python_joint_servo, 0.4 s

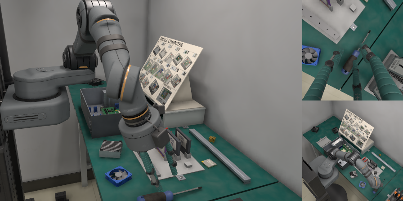R joints -15 101 49 79 10 65 -22, 359 -393 65, 38 3 -92, 92 -15 37, 56. Torso joints 718. Base. Camera 102 -894 491, 37 86 -35, 93 -37 5
arm.servo_j([-0.264, 1.756, 0.863, 1.378, 0.177, 1.128, -0.380])
arm.gripper.move(0.056)
torso.move(0.718)
base.move(0.000, 0.000, 0.000)

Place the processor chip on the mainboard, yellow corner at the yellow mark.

arm.servo_j([-0.244, 1.248, 0.917, 1.203, -0.429, 1.240, 0.708])
